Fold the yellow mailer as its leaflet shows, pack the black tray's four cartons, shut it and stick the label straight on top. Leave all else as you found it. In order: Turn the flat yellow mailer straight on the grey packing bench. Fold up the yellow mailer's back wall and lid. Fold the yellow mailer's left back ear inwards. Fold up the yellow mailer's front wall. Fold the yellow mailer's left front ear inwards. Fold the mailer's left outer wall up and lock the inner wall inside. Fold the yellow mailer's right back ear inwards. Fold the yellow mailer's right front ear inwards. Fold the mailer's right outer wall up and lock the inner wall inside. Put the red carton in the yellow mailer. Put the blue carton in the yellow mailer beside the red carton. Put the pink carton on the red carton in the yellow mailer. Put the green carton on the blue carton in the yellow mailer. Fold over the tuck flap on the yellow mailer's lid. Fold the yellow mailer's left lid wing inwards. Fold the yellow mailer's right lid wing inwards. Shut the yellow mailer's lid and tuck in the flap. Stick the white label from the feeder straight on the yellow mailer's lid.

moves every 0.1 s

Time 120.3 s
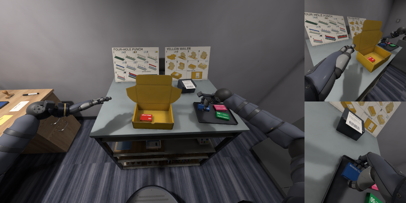C544 R591635374500600500520500598043t516516624i521574625m504574625r487573621l473571609e622585278 L435606333570570486466515407029t556396574i527357597m504346602r483355597l460377585e374599244 E498544

R500495500
R500487500
R499478499t499511498
R497473496500499501500t499510498m500497499
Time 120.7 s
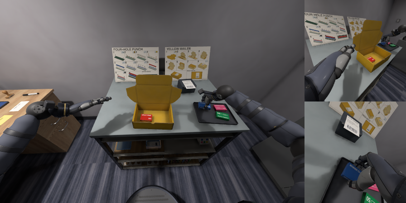C544 R590628374500600500520500598043t515516625i521574625m504574626r487574622l473571609e623584278 L435606333570570486466515407029t556396574i527357597m504346602r483355597l460377585e373599244 E498544

R490472488500496502500t499509498i500494499
R480475476500493504500t500509499
R470480466500491506500t500511499i500494499
R463483462499489508500t500512498
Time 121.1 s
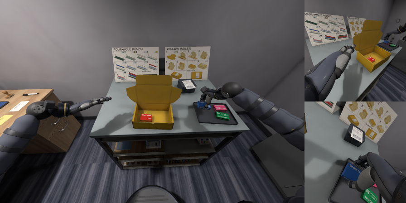C544 R580618363493600500509500600043t515516624i521574625m504574625r487574622l473571609e627580274 L435606333570570486466515407029t556396574i527357597m504346602r483355597l460377585e374599244 E498544

R458487462499489508500
R456490465500490507500
R453492472500492506500e499500502
R451493481500494505500
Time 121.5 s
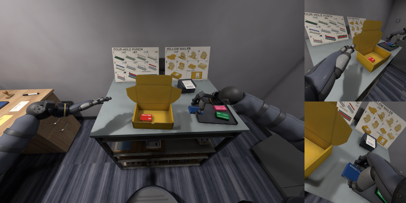C544 R560614350484599499496501600043t515516624i521574625m504574625r487574622l473571609e629578271 L435606333570570486466515407029t556396574i527357597m504346602r483355597l460377585e373600244 E498544

R447495491500500504500
R444497500499508502500
R442497505499512500500
R441498505500510499500
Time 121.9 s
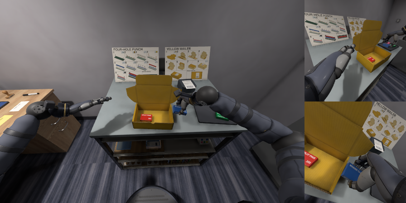C544 R536612349482598500507501600043t515516624i521574625m504574625r487574622l473571609e615587286 L435606333570570486466515407029t556396574i527357597m504346602r483355597l460377585e374599244 E498544

R442500504500506498500e449512543
R443502503500503496500e447506539
R452502502500501495500
R466503501500499496500
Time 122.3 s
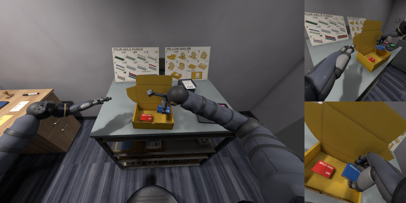C544 R514613351487599501511501599043t515516624i521574625m504574625r487574622l473570609e594591303 L435607333570570486466515407029t556396574i527357597m504346602r483355597l460377585e374599244 E498544

R481502500500499497500
hold
hold
hold
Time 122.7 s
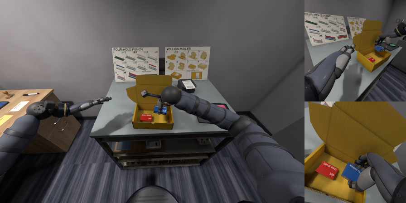C544 R511614351489599501510500599043t515516624i521574625m504574625r487574622l473570609e588591305 L435607333570570486466515407029t556396574i527357597m504346602r483355597l460377585e374600244 E498544

R500500500
R499502500500499498500
R499506500500496493500
R499515500500495492500
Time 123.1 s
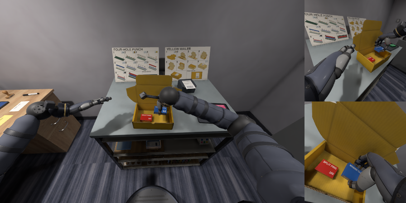C544 R511616351496600500506500600043t515516624i521574625m504574625r487574622l473571609e587591306 L435607333570570486466515407029t556396574i527357597m504346602r483355597l460377585e374600244 E498544

R499527500500496494500
R500534500500498496500
R501536500e502512493
R500531499e503510493
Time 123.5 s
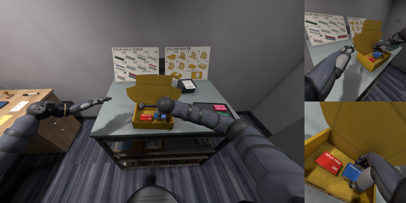C544 R511630351501600500504500600043t515516624i521574625m504574625r487574622l473571609e587595304 L435606333570570486466515407029t556396574i527357597m504346602r483355597l460377585e374599244 E498544

R500522499
R500512500
R500505500
hold
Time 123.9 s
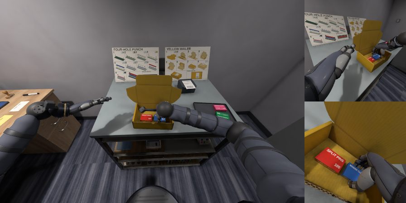C544 R511635351500600500504500600043t515516624i521574625m504574625r487574622l473570609e587597302 L435607333570570486466515407029t556396574i527357597m504346602r483355597l460377585e374600244 E498544

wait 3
Rt500506500i500497500m500498500
Rt500501500i500499500m500499500r500499500
Rt500498500i500501500m500502500r500502500l500502500
Rt500498500i500503500m500503500r500503500l500503500
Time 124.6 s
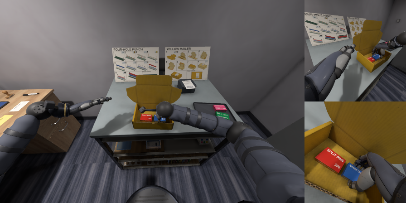C544 R511635351500600500504500600045t515514624i521575626m504575626r487574622l473571609e587597302 L435607333570570486466515407029t556396574i527357597m504346602r483355597l460377585e374600244 E498544

Rt500497500i500504500m500505500r500505500l500505500
Rt500493500i500508500m500509500r500510500l500512500
Rt500496500i500507500l500513500
hold
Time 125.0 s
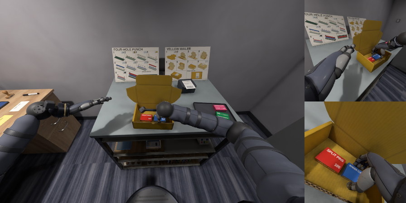C544 R511635351500600500504500600056t515510624i521581626m504582626r487582622l473580609e587597302 L435607333570570486466515407029t556396574i527357597m504346602r483355597l460377585e374600244 E498544

hold
hold
R500495500
R500486500
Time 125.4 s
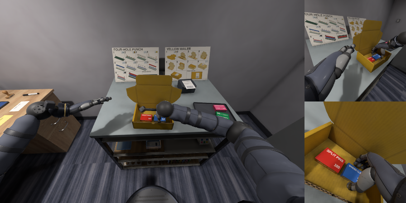C544 R511633351500600500504500600060t515509624i521584626m504585625r487585622l473586609e587597302 L435607333570570486466515407029t556396574i527357597m504346602r483355597l460377585e374600244 E498544

R502473500500501502500
R505459500500503505500
R511457499500504508500
R519467499500504509500e522489495
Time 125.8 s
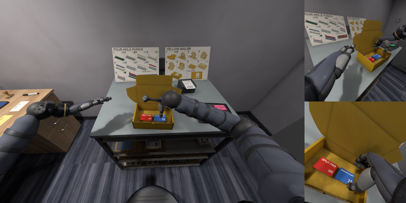C544 R514617351492600501508500600060t515509624i521584626m504585625r487585622l473586609e590593304 L435607333570570486466515407029t556396574i527357597m504346602r483355597l460377585e374600244 E498544

R532479498500503509500e535490485
R547487497500501508500
R556493496500498506500
R560497495500492503500
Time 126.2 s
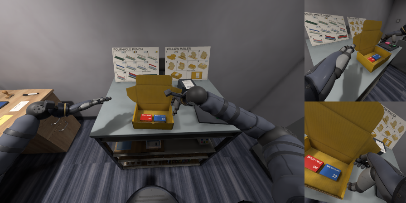C544 R534612349482598501507501600060t515509624i521584626m504585625r487585622l473586609e608589293 L435606333570570486466515407029t556396574i527357597m504346602r483355597l460377585e373599244 E498544

R560499495500489501500
R559500496500489500500
R559500499500492499500
R560501502499496498500
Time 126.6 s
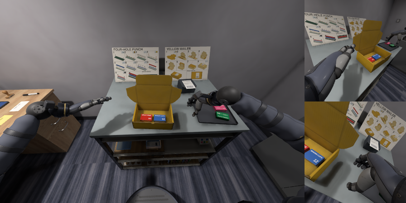C544 R560612348482598498493501600060t515509624i521584626m504585625r487585622l473586609e627579272 L435606333570570486466515407029t556396574i527357597m504346602r483355597l460377585e374599244 E498544

R559502506499499498500
R558503510500501497500
R557504515500501496500
R556505519500501496500
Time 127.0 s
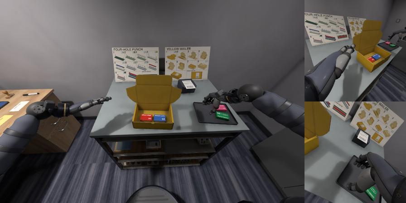C544 R585614353487599497494502600060t515509624i521584626m504585625r487585622l473586609e634572261 L435606333570570486466515407029t556396574i527357597m504346602r483355597l460377585e374600244 E498544

R554506523501502495500e501495499
R552506526501503494500e498499507
R550506528501504494500
R547507530501505494500
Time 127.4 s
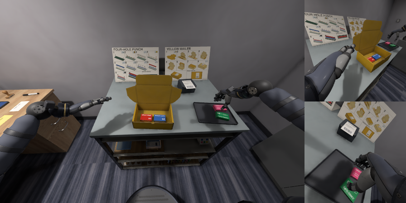C544 R608616365494600499499501600060t515509624i521584626m504585625r487585622l473586609e633572263 L435606333570570486466515407029t556396574i527357597m504346602r483355597l460377585e374600244 E498544

R539506527501505494500
R527505520501503495500
R515502511501502497500
R506501504
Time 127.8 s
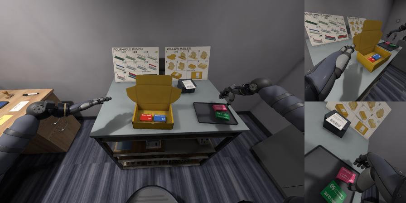C544 R618618372499600500503500600060t515509624i521584626m504585625r487585622l473586609e630574269 L435606333570570486466515407029t556396574i527357597m504346602r483355597l460377585e373599243 E498544

hold
hold
hold
R499508500
R499518500
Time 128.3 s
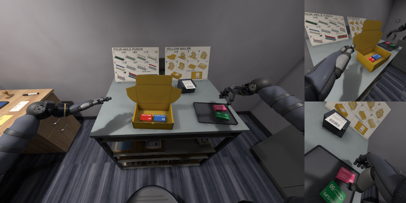C544 R618619372500600500503500600060t515509624i521584626m504585625r487585622l473586609e630575269 L435606333570570486466515407029t556396574i527357597m504346602r483355597l460377585e374599244 E498544

R499528500
R500532500
R500529500
R500521500
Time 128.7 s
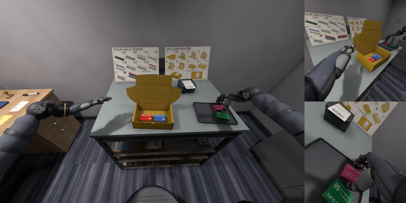C544 R618632372500600500503500600060t515509624i521584626m504585625r487585622l473586609e629579269 L435606333570570486466515407029t556396574i527357597m504346602r483355597l460377585e373599244 E498544

R500511500
R500504499
hold
hold
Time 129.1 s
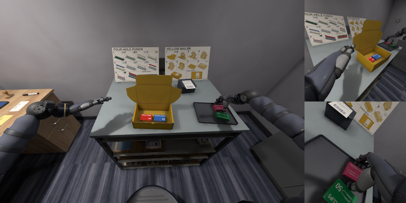C544 R618635372500600500503500600060t515509624i521584626m504585625r487585622l473586609e629580269 L435606333570570486466515407029t556396574i527357597m504346602r483355597l460377585e374599244 E498544

hold
R500499500500499500500
Rt500507500i500492500m500491500r500492500l500494500
Ri500490500m500489500r500489500
R500500500i500495500m500495500r500495500
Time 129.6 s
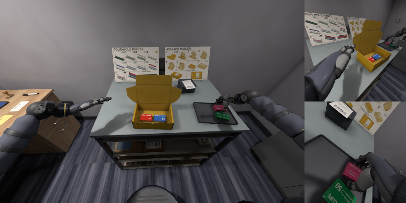C544 R618635372500600500502500600053t515512624i521580626m504580626r487581622l473583609e629580269 L435606333570570486466515407029t556396574i527357597m504346602r483355597l460377585e374599244 E498544

Rt500504500i500496500m500496500r500496500l499495500
Rt500502500m500499500r500494500l499492500
Rt500506499i500495499m500497499
Rt501511499i500494499m501497499r500498499
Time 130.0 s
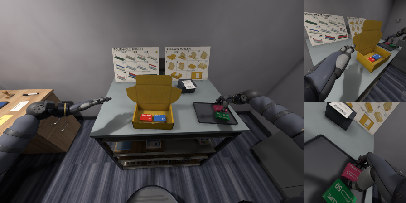C544 R618635372500600500502500600046t515515624i521575626m504576626r487574622l472575609e629580269 L435606333570570486466515407029t556396574i527357597m504346602r483355597l460377585e374599244 E498544

Rt500512499r501498499
Rt500513498i500494499m500496499l500498500
Rr500499500
R500495500r500499500
R500486500i500493499
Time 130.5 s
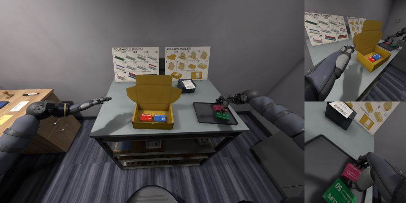C544 R618634372500600500502500600043t516516624i521574625m504574625r487574622l472571609e629580269 L435606333570570486466515407029t556396574i527357597m504346602r483355597l460377585e374599244 E498544

R499477499l500499500
R495473497
R485473492500499501500
R470477483499498503500
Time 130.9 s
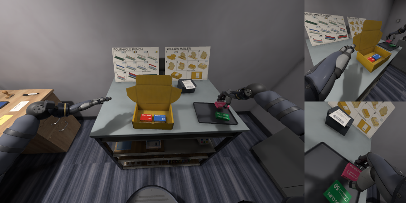C544 R615624370499600500502500600043t515516624i521574625m504574625r487574622l472570609e630576267 L435606333570570486466515407029t556396574i527357597m504346602r483355597l460377585e374599244 E498544

R457482476499498505500
R451486473499497506500e507489488
R448489474499497506500
R446491475499497506500
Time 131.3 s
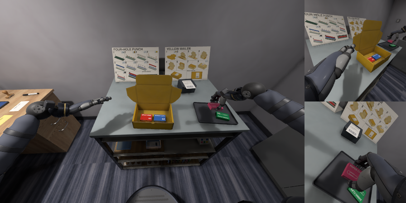C544 R595617360492600499498501600043t515516624i521574625m504574625r487574622l472570609e633572263 L435606333570570486466515407029t556396574i527357597m504346602r483355597l460377585e374599244 E498544

R445493477499497505500
R445494479499497505500
R443495481500498505500
R442496485500498504500
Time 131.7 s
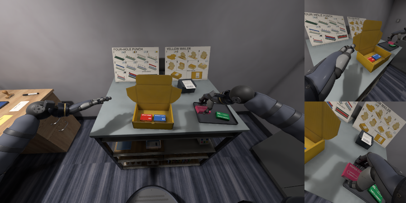C544 R571614350485599498494501600043t515516624i521574625m504574625r487574622l472570609e632575265 L435606333570570486466515407029t556396574i527357597m504346602r483355597l460377585e373599244 E498544

R441496491500501503500
R441496498499505502500
R440496503500508501500e463522547
R439497506500512500500e454520551
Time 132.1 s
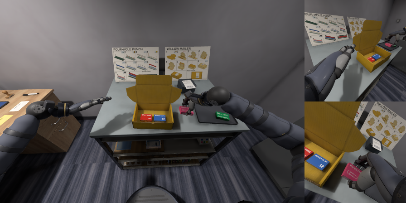C544 R545613349482598499500501600043t515516624i521574625m504574625r487574622l472570609e620585281 L435606333570570486466515407029t556396574i527357597m504346602r483355597l460377585e373599244 E498544

R439498505500511500500
R439499503500506499500
R440500502
R440501502501500498500
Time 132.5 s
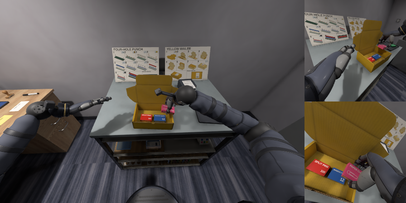C544 R519612350483598501511501599043t515516624i521574625m504574625r487574622l472570609e597591300 L435606333570570486466515407029t556396574i527357597m504346602r483355597l460377585e374599244 E498544

R440502502500499497500e443500529
R440502502500499496500e443496525
R449502502500499497500
R465502501500500498500
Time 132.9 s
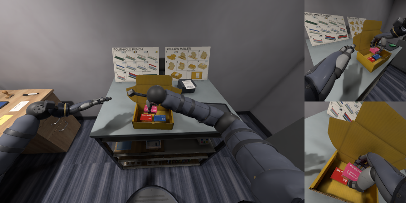C544 R494614351488599501510501600043t515516624i521574625m504574625r487574622l472570609e574591310 L435607333570570486466515407029t556396574i527357597m504346602r483355597l460377585e374599244 E498544

R481501500500500499500
R493500500
hold
hold
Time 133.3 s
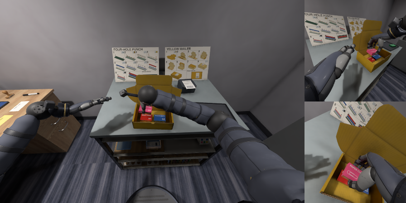C544 R489614352489599501510501600043t515516624i521574625m504574625r487574622l472570609e568591312 L435606333570570486466515407029t556396574i527357597m504346602r483355597l460377585e374600244 E498544

hold
hold
hold
R502499500
hold
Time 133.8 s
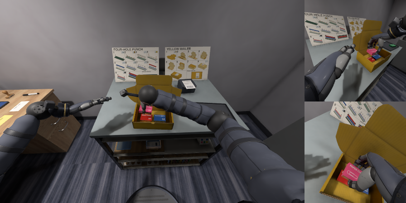C544 R489614352489599501510500600043t515516624i521574625m504574625r487574622l472570609e568591312 L435606333570570486466515407029t556396574i527357597m504346602r483355597l460377585e374600244 E498544

hold
hold
R499503500500498496500
R498508500500496492500
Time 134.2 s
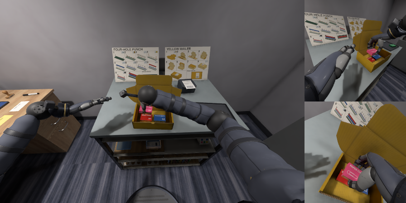C544 R489615352493600500508500600043t515516624i521574625m504574625r487574622l472570609e568590312 L435606333570570486466515407029t556396574i527357597m504346602r483355597l460377585e374600244 E498544

R498516500500496492500
R498523500500497494500t499511499
R500527500
R500526500
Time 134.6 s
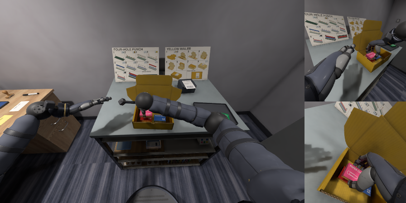C544 R489625352500600500504500600043t515516624i521574625m504574625r487574622l472570609e566592311 L435606333570570486466515407029t556396574i527357597m504346602r483355597l460377585e374599244 E498544

R501521500e502506497
R500514500500500500500
R500507500
hold
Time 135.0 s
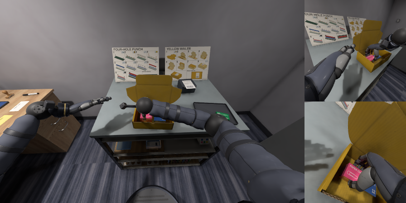C544 R489630352500600500504500600043t515516624i521574625m504574625r487574622l472570609e567594310 L435606333570570486466515407029t556396574i527357597m504346602r483355597l460377585e374599244 E498544

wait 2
Rt500506500i500497500m500498500r500499500
Rt501500500i500499500m500499500r500499500
Rt500499500i500502500m500502500r500502500l500502500
Rt500498500i500503500m500503500r500503500l500503500
Rt500497500i500504500m500505500r500505500l500505500
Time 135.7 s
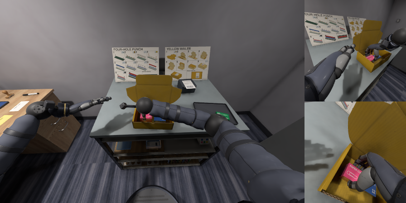C544 R489630352500600500504500600047t515514625i521576626m504576625r487576622l472572609e567594310 L435606333570570486466515407029t556396574i527357597m504346602r483355597l460377585e374599244 E498544

Rt500493500i500508500m500508500r500509500l500512500
Rt500495500l500514500
Rt500498500l500510500
hold
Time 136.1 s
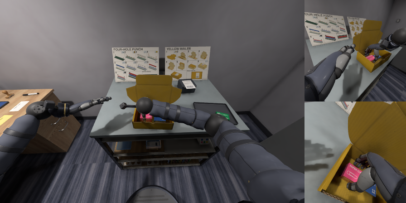C544 R489630352500600500504500600060t515508625i521583626m504584625r487584622l472586609e567594310 L435606333570570486466515407029t556396574i527357597m504346602r483355597l460377585e374599244 E498544

hold
R500494500
R500484500
R503474499500501502500
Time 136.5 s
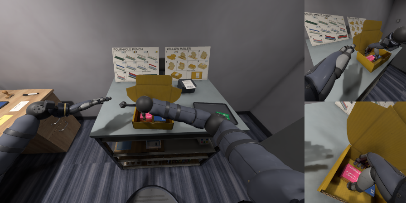C544 R489627352500600500504500600060t515509625i521584626m504584625r487585622l472587609e566593311 L435606333570570486466515407029t556396574i527357597m504346602r483355597l460377585e374599244 E498544

R507467499500504507500
R517470499500505509500
R529480499500503508500
R542489498500502507500e545499488
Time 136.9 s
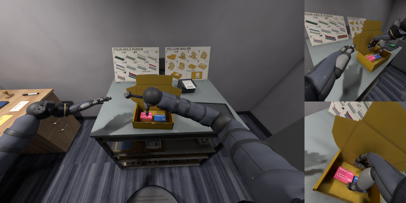C544 R496615352489599501509500600060t515509625i521584626m504584625r487585622l472587609e575592310 L435606333570570486466515407029t556396574i527357597m504346602r483355597l460377585e374599244 E498544

R555492497500501506500
R563494497500501504500
R565496496500500503500
R564498496500498502500
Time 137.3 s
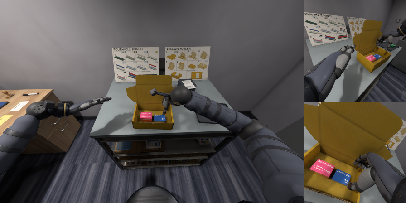C544 R521612350482598501511501599060t515509625i521584626m504584625r487585622l472587609e599591299 L435606333570570486466515407029t556396574i527357597m504346602r483355597l460377585e373599244 E498544

R564499496500494501500e558483457
R564500496500490500500
R564500496500488500500
R564500496499490499500
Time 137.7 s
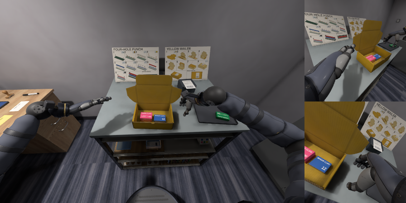C544 R548612348481598499497501600060t515509625i521584626m504584625r487585622l472587609e623583278 L435606333570570486466515407029t556396574i527357597m504346602r483355597l460377585e374599244 E498544

R564500498499496498500
R564502501500502497500
R563504503500505496500
R563506505499508495500
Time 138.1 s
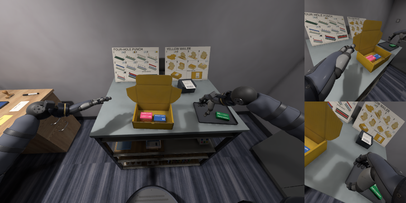C544 R576613348485599498497501600060t515509625i521584626m504584625r487585622l472587609e634572261 L435606333570570486466515407029t556396574i527357597m504346602r483355597l460377585e374599244 E498544

R562507508499511494500
R561508510500514493500
R560508511500518492500
R551508510500518493500
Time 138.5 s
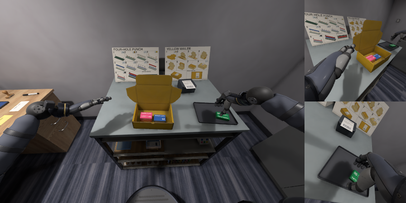C544 R603616352494600500518501598060t515509625i521584626m504584625r487585622l472587609e636567255 L435606333570570486466515407029t556396574i527357597m504346602r483355597l460377585e374599244 E498544

R536506508500514494500
R520504505500509496500
R508501502
hold
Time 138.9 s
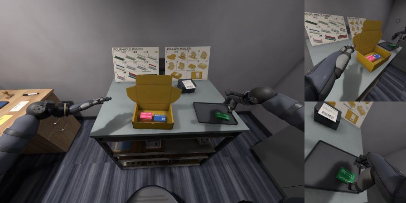C544 R614618355500600500532500595060t515509625i521584626m504584625r487585622l472587609e636568256 L435606333570570486466515407029t556396574i527357597m504346602r483355597l460377585e373599244 E498544

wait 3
R499500500
hold
R499500500
hold
hold
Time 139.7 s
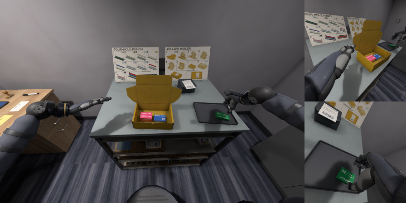C544 R614618355500600500532500595060t515509625i521584626m504584625r487585622l472587609e636568256 L435606333570570486466515407029t556396574i527357597m504346602r483355597l460377585e374599244 E498544

R500508500
R500518500500501500500
R500528499
R501533499e499504501
